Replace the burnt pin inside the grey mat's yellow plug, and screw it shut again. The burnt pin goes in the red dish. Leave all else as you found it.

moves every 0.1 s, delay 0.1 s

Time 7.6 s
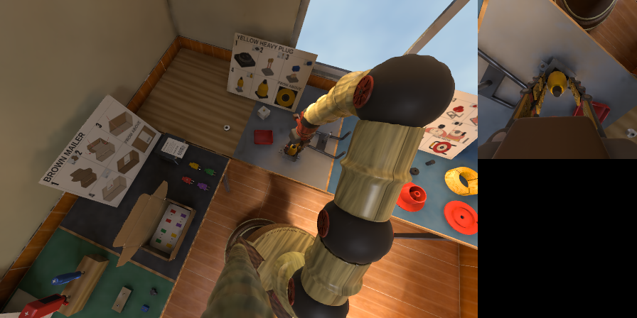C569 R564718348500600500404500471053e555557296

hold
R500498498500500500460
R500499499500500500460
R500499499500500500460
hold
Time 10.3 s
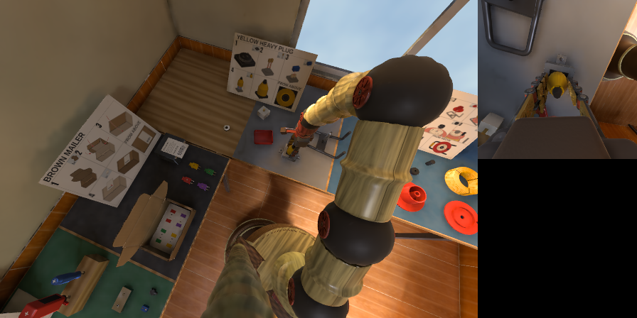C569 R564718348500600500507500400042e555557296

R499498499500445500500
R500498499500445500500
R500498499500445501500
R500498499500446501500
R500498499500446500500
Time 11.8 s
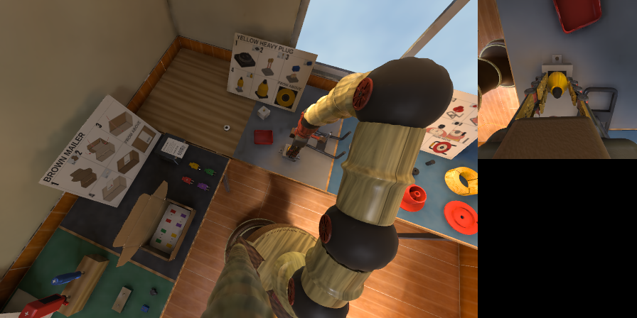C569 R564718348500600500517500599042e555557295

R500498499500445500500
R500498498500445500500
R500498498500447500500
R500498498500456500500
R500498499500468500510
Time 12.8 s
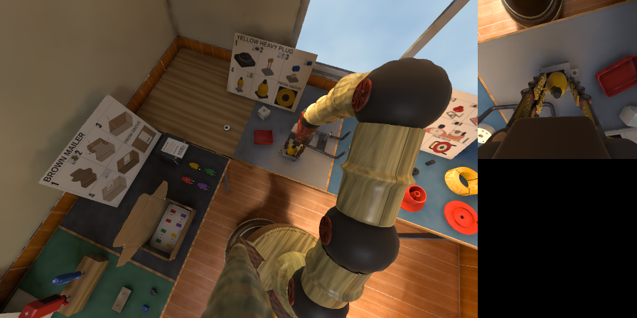C569 R564717348500600499416501554052e555557295

hold
hold
R500498498500510500500e501501506
R500498498500523500500
R500498499501538500500
R500500499501548500500
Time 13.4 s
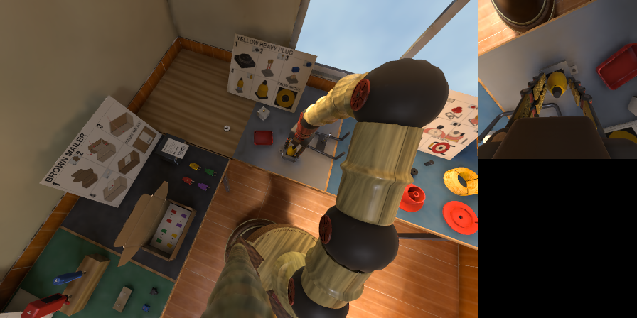C569 R564719348500600499435500576052e555558296

R500498499500553500500
R500498499500554500500
R500498499500555500500
R500498498500555500500
R500498498500554500500
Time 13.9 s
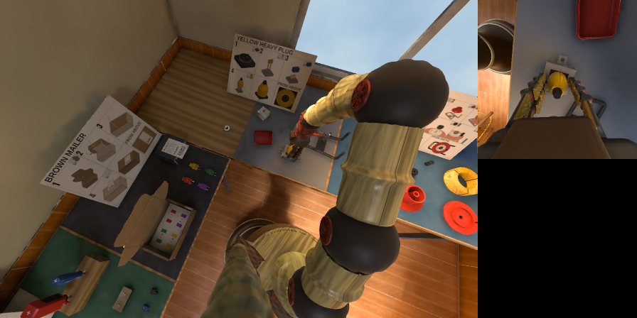C569 R564719348499600500525500597052e556558296

R500498499500554500500
R500499499500554500500
R500499499500555500500
R500499498500555500500
R500498498500554500500
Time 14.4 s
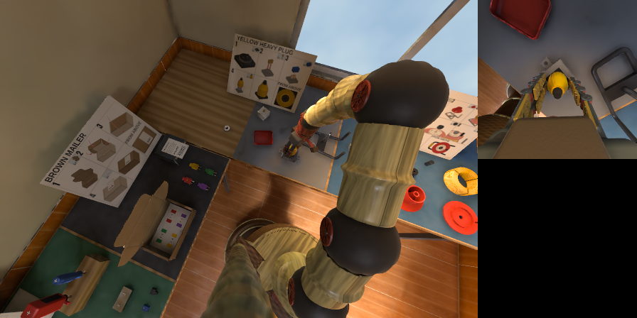C569 R564719348500600500594500534052e556559296

R501498498500554500500
R501497499500554500500
R500497499500555500500
R500498499500555500500
R500499499500554500500
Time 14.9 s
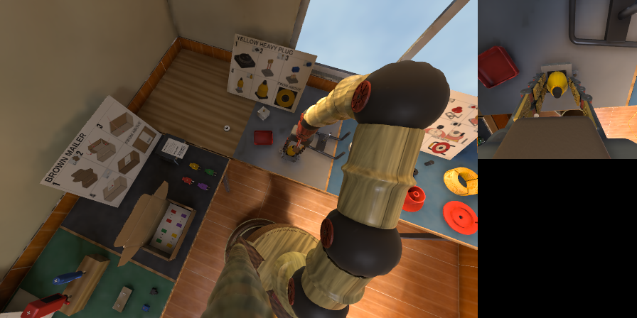C569 R564719348500600500581500442052e555558295

R500498499500554500500
R500498499500554500500
R500498498500555500500
R500499498500555500500
R500498499500554500500
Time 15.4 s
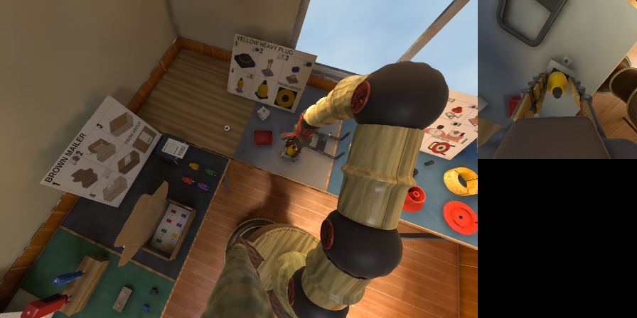C569 R564719348500600500498500400052e555559295

R500498499500554500500
R500498499500555500500
R500498498500555500500
R500498498500552499460
R500498498500543499460
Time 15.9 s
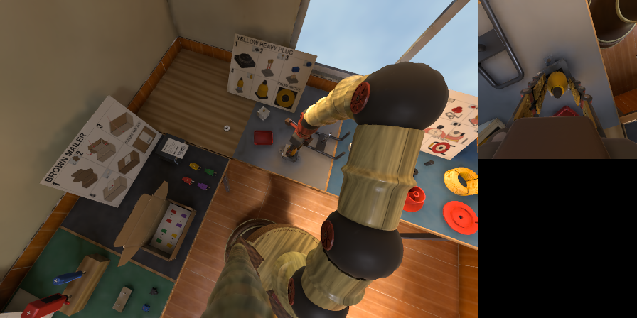C569 R565719348500600500417500444052e555559295

R499499499500532500460
R500499499501518500500
R500498499500507500460
R500498499500501500460
R500498499500499500490
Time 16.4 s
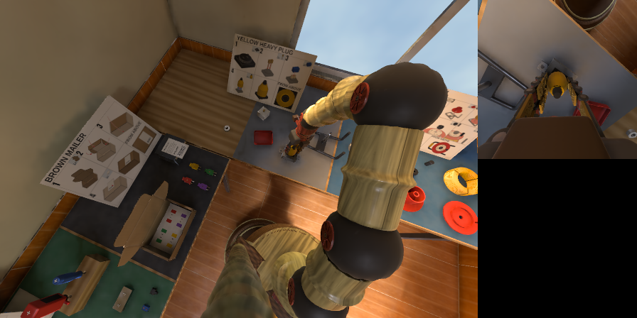C569 R564719348500600499404500472042e555559295

R500498499500499500490
R500498499500500500490
hold
hold
R500498498501489500500
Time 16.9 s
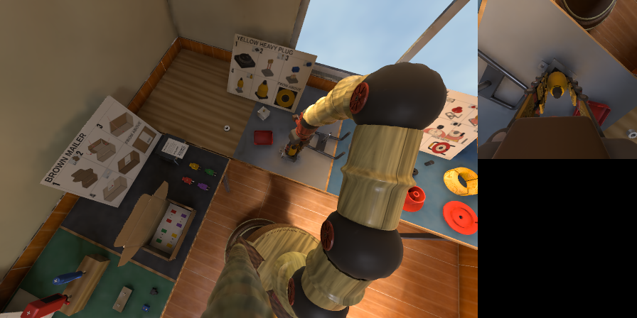C569 R564719348500600499404500472042e555559295

R500498498501476500500
R500498499500462500500
R500498499500452500500
R500498499500447500500
R500498499500446501500
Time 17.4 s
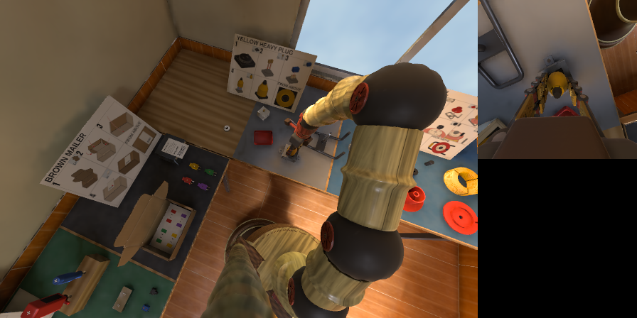C569 R564719348501600500443500418042e555559295

R500498499500445501500
R500498499500445500500
R500498499500446500500
R500498499500446500500
R500498499500445501500
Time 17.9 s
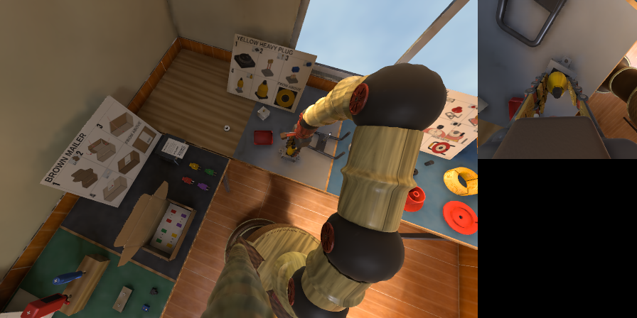C569 R564719348501600500535500406042e555559295

R500498499500445501500
R500498499500446501500
R499498499500446500500
R499498498501445500500
R499498498500445501500
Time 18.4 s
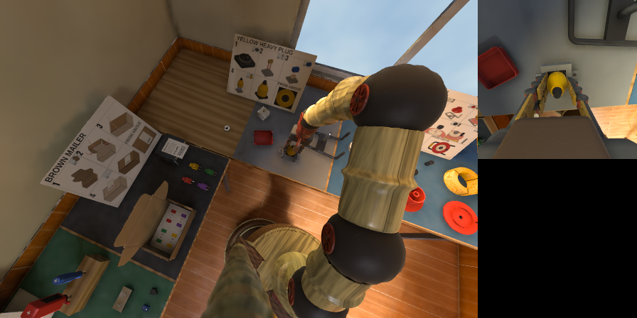C569 R564719348500600500597500476042e555559294

R500498499500445501500
R500498499500446500500
R500498499500446500500
R500498498500445500500
R500498498500445500500
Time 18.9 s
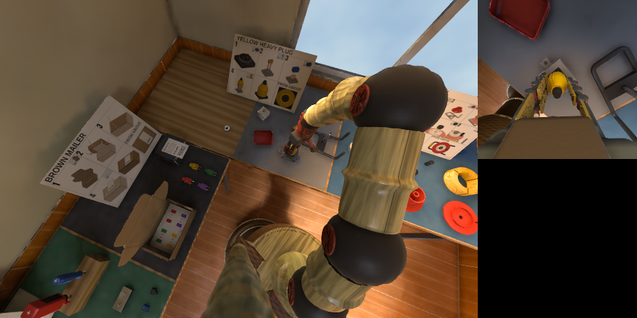C569 R564719348500600500574500567042e555559294

R500498498500445500500
R500498498500446500500
R500498499500446500500
R500498499500445500500
R500498498500445500500
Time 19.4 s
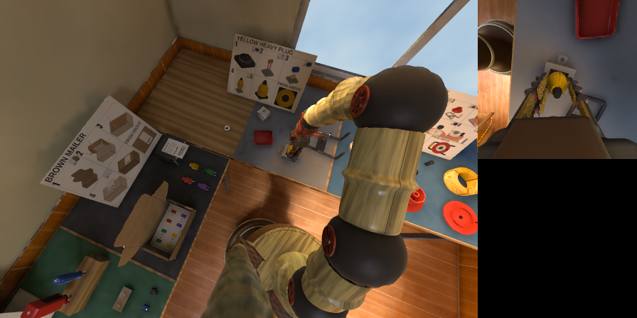C569 R564719348500600500487500599042e555559294

R500498498500445500500
R500498498500447500500
R500498498500456500500
R500498498500468500510
R500498498500483500500
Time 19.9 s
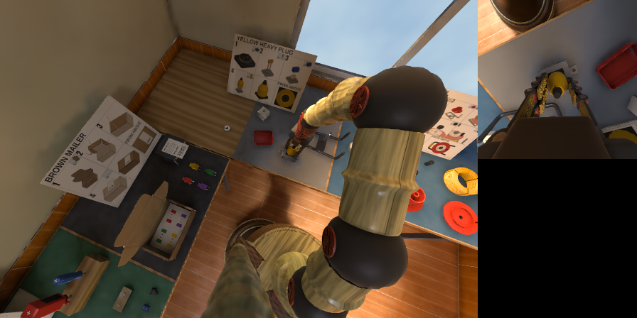C569 R564718348500600500419500558042e555559294

hold
R500498499500499500500
hold
R500498499
hold
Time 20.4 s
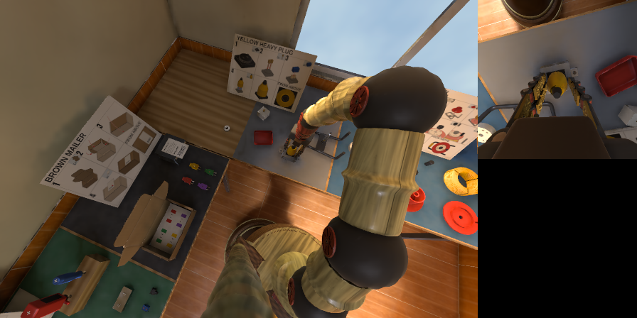C569 R564718348500600500415500553052e555559294

hold
R500498499500511500500
R500498499500523500500
R500499499500538500500
R500499499500548500500
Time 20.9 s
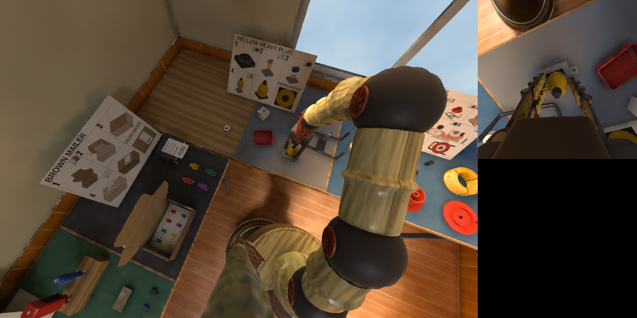C569 R564718348500600499435500576052e555559294

R500498498500553500500
R500498499501554500500
R500498499501555500500
R500498499500555500500
R501498499500554500500
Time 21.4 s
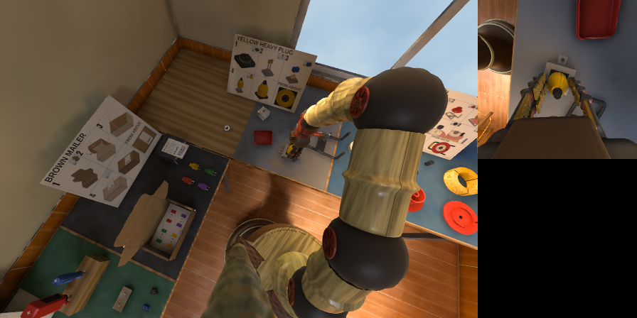C569 R564719348499600500525500597052e555559293

R501498499500554500500
R500498499500555500500
R500498499500555500500
R500498498500554500500
R500498498500554500500
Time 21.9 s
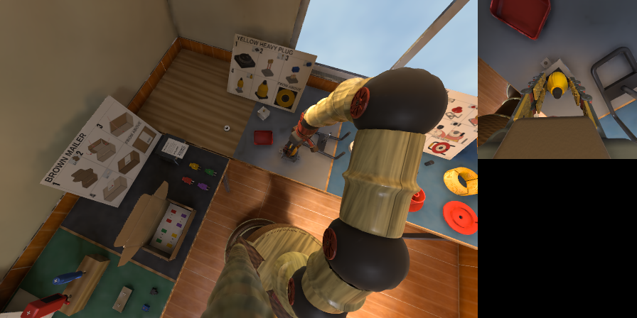C569 R564719348500600500594500534052e555559293

R500498499500554500500
R500498499500554500500
R500498499500555500500
R500498498500555500500
R500498499500554500500
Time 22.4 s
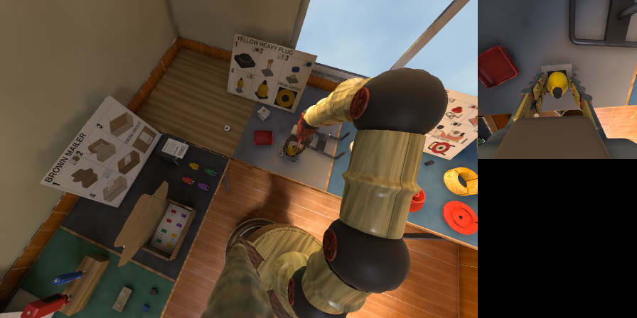C569 R564718348500600500581500442052e555560293

R500498499500554500500
R500498499500555500500
R500498498500555500500
R500498498500554500500
R500499498500554500500
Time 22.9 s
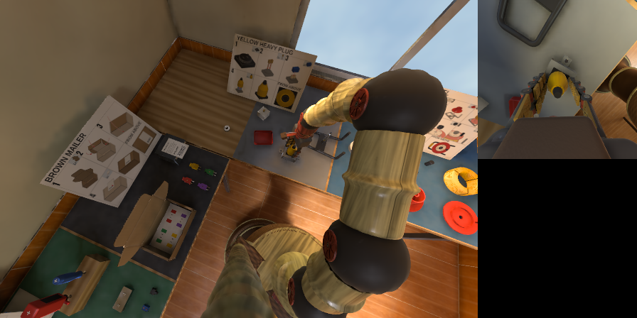C569 R564718348500600500498500400052e555560293

R500499499500554500500
R500498499500555500500
R500498499500555500500
R500498499500553499460
R500499499500543499460
